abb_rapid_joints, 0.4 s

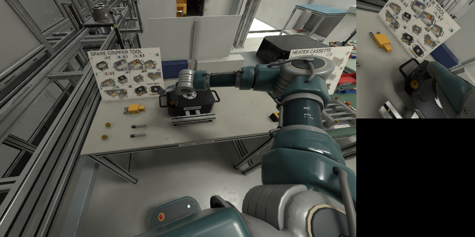R joints 98 49 -111 106 58 -50 61, 589 -134 954, 0 2 -100, 98 19 1, 13, tips 3 27 124, 26 65 126, 7 45 70, -10 42 62, -22 41 56. Torso joints 707. Base. Head -17 52. Camera 126 -26 1421, 59 -18 -79, -29 -96 0
MoveAbsJ [98.5,49.4,-111.0,106.0,58.4,-50.4,60.7], vmax, fine, tool0;
g_MoveTo 13.0;
Set_thumb [2.9,27.0,124.2];
Set_index [26.3,65.5,125.7];
Set_middle [6.8,44.5,69.7];
Set_ring [-10.1,42.1,62.5];
Set_little [-21.8,40.9,56.3];
Set_torso [706.9];
Set_base [0.0,0.0,0.0];
Set_head [-16.9,52.0];

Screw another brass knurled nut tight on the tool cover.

g_MoveTo 0.0;
Set_thumb [7.6,44.1,122.8];
Set_index [24.2,48.4,122.2];
Set_middle [6.8,44.4,68.9];
Set_ring [-10.2,42.1,62.6];
Set_little [-21.5,40.9,56.3];
Set_base [0.2,-0.1,0.0];
